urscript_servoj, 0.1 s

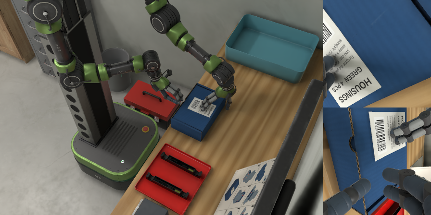R joints -41 -6 100 -8 -87 43, 473 0 116, 77 -3 -63, 63 -2 77, 14, tips 0 -16 145, 12 15 147, -12 14 146. L joints -13 36 41 -15 -67 -120, 628 80 69, -29 -27 -92, 68 62 -39, 118, tips 0 75 146, 12 -60 151, -12 -60 151. Torso joints 759. Base. Camera 1010 -932 1522, -33 49 -80, 86 50 -5
servoj([-0.7144, -0.0964, 1.7456, -0.1338, -1.5137, 0.7533]) # right
rq_move(227) # right
set_thumb([0.000, -0.016, 0.145]) # right
set_index([0.012, 0.015, 0.147]) # right
set_middle([-0.012, 0.014, 0.146]) # right
servoj([-0.2212, 0.6272, 0.7096, -0.2627, -1.1745, -2.0932]) # left
rq_move(17) # left
set_thumb([0.000, 0.075, 0.146]) # left
set_index([0.012, -0.060, 0.151]) # left
set_middle([-0.012, -0.060, 0.151]) # left
set_torso([0.759])
set_base([0.000, 0.000, 0.0000])

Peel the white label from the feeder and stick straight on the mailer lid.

servoj([-0.5814, -0.2325, 1.9084, -0.1172, -1.5228, 0.6192]) # right
rq_move(226) # right
set_middle([-0.012, 0.015, 0.147]) # right
servoj([-0.2543, 0.5026, 0.9280, -0.3443, -1.2295, -2.0589]) # left
rq_move(29) # left
set_index([0.012, -0.057, 0.151]) # left
set_middle([-0.012, -0.054, 0.152]) # left
set_base([0.000, 0.000, 0.0003])
